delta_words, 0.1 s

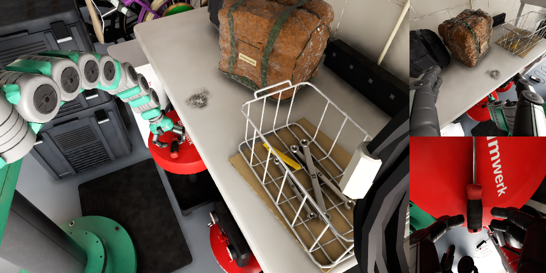R -173 877 712, 31 95 -7, 95 -30 10, 41, tips 0 -30 129, 12 28 130, -12 28 130. L -209 315 789, 82 57 -8, -19 13 -97, 126, tips 0 75 145, 12 -74 147, -12 -74 147. Camera 1385, -4 76 65, 100 5 0

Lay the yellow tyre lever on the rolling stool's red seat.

R left 4 up 33 near 13 tipaway 3 ccw 1 tipright 1i500500500m500500500 L right 0 tipaway 0
